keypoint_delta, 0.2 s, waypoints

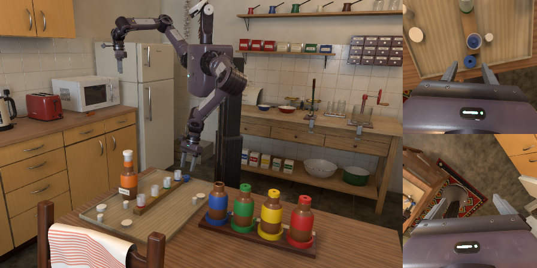R -496 151 1777, 0 100 0, -33 0 94, 110. L -54 563 1277, -18 97 -19, -72 0 69, 57. Base. Camera 646, 1 29 96, 100 -3 0

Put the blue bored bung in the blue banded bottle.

R501500500499500500499499500 L499501502500500501500500501 B500500500
